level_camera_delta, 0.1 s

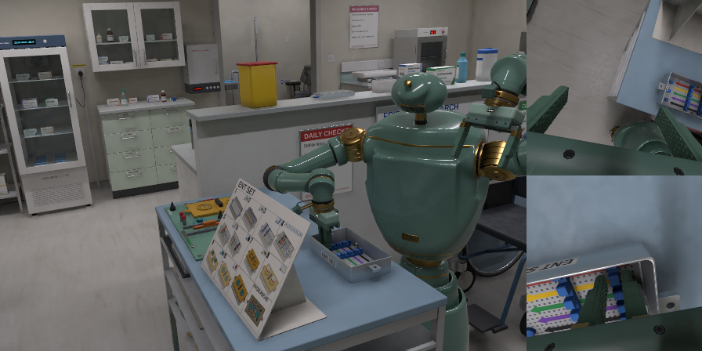R 169 644 1335, 6 100 2, -39 0 92, 21. L 481 290 1015, -39 89 -22, -50 -1 87, 110. Base. Camera 679, -1 29 96, 100 5 0

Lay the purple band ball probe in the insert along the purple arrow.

R500491500500500500505 L500500500 B500500500
